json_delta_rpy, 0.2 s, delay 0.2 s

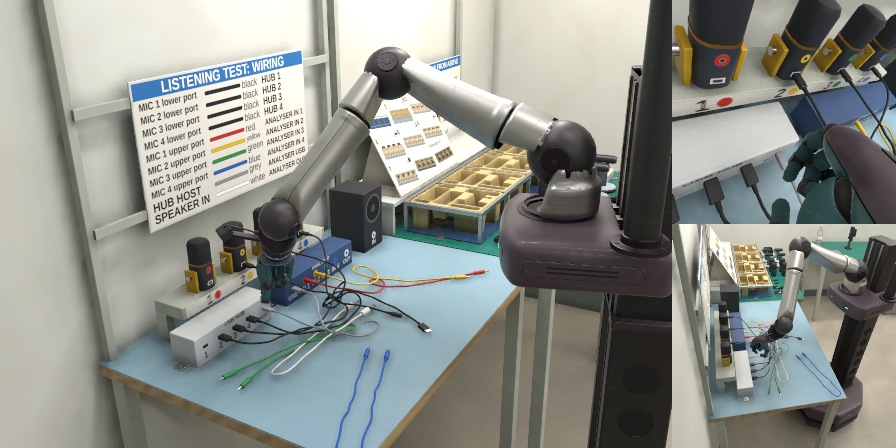R 629 43 91, 10 12 -99, 36 -93 -8, 8, tips 17 30 107, 18 64 108, 6 43 74, -10 40 66, -22 39 59. Base. Camera 123 1210 729, 26 -90 -35, -96 -27 -4

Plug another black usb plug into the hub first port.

{"arm": {"position": {"x": -0.9, "y": 34.6, "z": -12.4}, "rotation": {"roll": 0.0, "pitch": -0.3, "yaw": 6.6}, "grip": 0.09}}
